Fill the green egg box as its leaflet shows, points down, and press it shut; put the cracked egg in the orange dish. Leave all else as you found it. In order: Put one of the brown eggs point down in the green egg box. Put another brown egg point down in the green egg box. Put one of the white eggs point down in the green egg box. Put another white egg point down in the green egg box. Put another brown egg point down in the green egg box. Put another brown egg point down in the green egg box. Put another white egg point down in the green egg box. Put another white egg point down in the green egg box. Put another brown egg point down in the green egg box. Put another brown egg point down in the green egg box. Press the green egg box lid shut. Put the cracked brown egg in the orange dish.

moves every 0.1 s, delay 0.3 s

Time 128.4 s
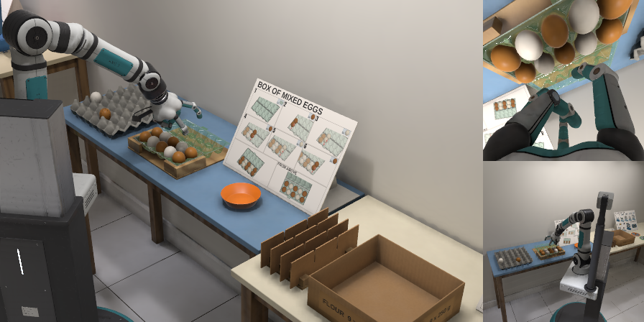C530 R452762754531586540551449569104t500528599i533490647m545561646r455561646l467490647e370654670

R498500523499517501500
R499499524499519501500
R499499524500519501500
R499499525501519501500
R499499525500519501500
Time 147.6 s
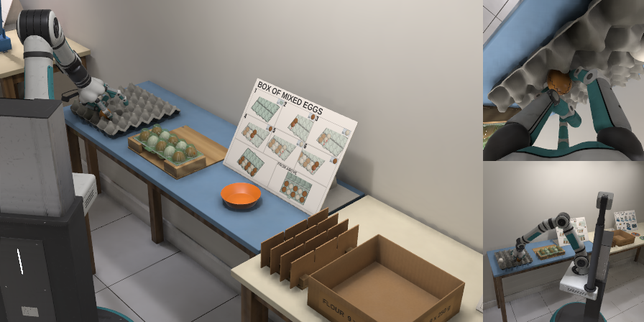C530 R381778814536587533564451559103t500528600i527492650m544561647r455561647l475492650e364665710

R501492499
R501484499
R501475499
R500471499
R500480499
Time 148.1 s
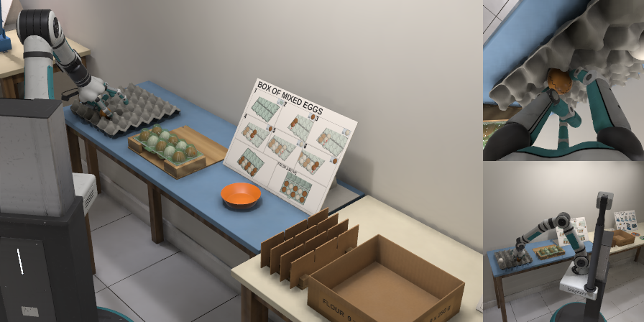C530 R381776814536587533564451559103t500528600i527492651m544561647r455561647l476493650e364665709

R500492499
hold
hold
R503491497501504500500
R507482493501508500500
R513474485500512500500
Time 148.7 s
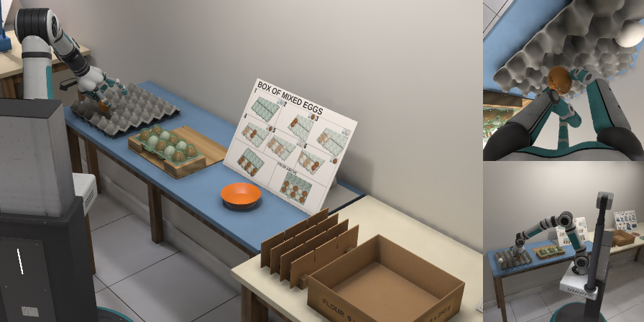C530 R381767814536587533564451559103t500528600i527492651m544561647r455561647l476493650e364662704

R521472477500515500500
R528477469500515501500
R534486463500513501500
R536494460500511500500
R537498459499509499500
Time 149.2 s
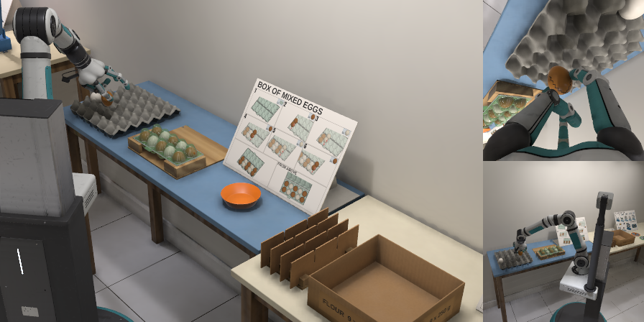C530 R385759810541587528571450550103t500528600i527492651m544561647r455561647l476493650e365660699

R536499459499508500500
R536499459500508500500
R537499459500508500500
R537499459499508500500
R536499459499508500500
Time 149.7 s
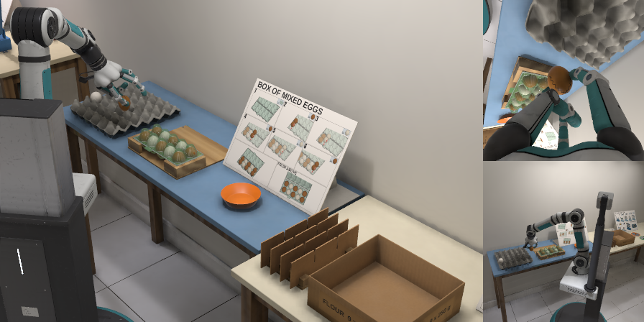C530 R406754788545587519581451532103t500528600i527492651m544561647r455561647l476493650e368656684

R536500459500508500500
R536500460500508499500
R536499460499508499500
R536499460499508500500
R536500460500508500500
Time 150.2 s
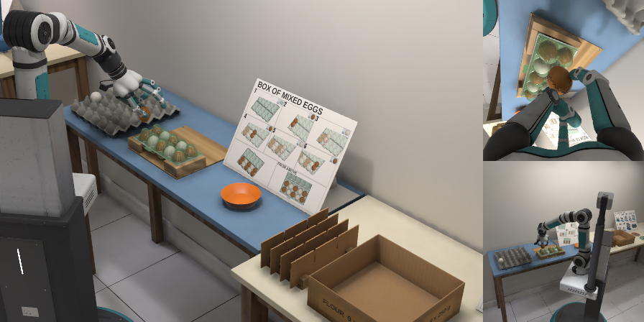C530 R426754766547588512585452520103t500528600i527492651m544561647r455561647l476493650e368654672

R536499460500508499500
R536499459499508499500
R537499460499508500500
R537500460500508500500
R536500460500508500500
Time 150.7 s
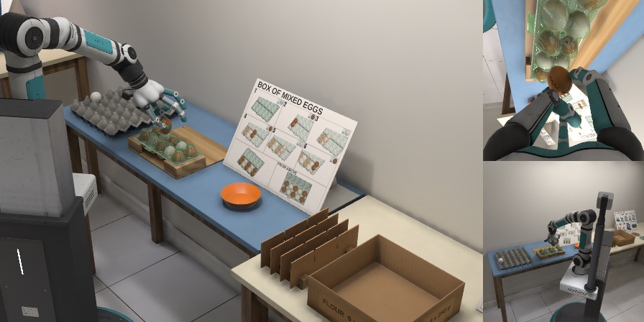C530 R446754745548587505587452507103t500528600i527492651m544561647r455561647l476493650e366654665

R536500460499508499500
R537499460499508499500
R537499460500508499500
R536500460500508500500
R536500460499508500500
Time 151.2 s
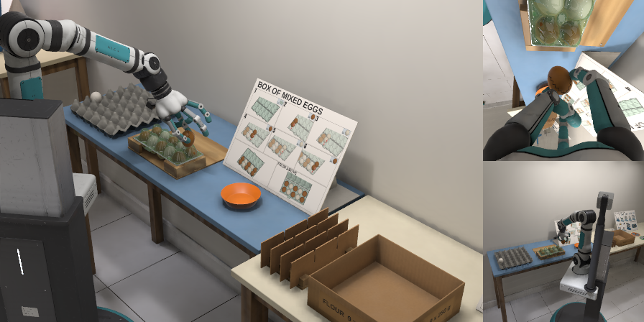C530 R466755723548588498588452495103t500528600i527492651m544561647r455561647l476493650e366654666

R537500461499508499500
R537502461499508499500
R533511464499507500500
R528519470500506500500
R519525480500504499500
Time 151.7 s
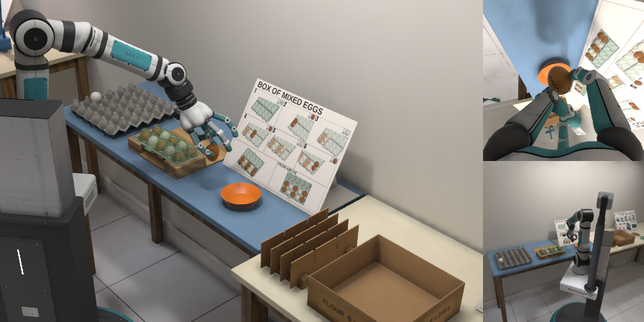C530 R486755702547588491586452482103t500528600i527492651m544561647r455561647l476493650e373654670

R510527490
R503523497499501499500
R501516500
R500508501500500500500
hold
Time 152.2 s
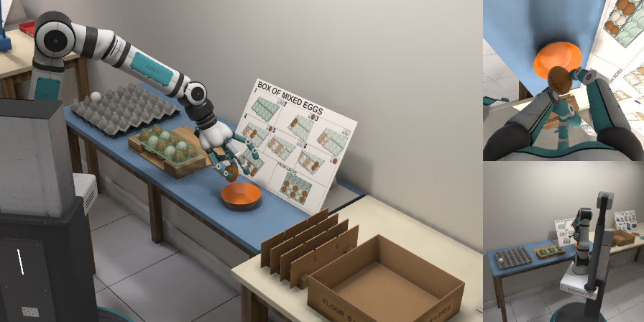C530 R498765688546588487584452474103t500528600i527492651m544561647r455561647l476493650e386657673

hold
hold
R499499500
R498499501
hold
hold
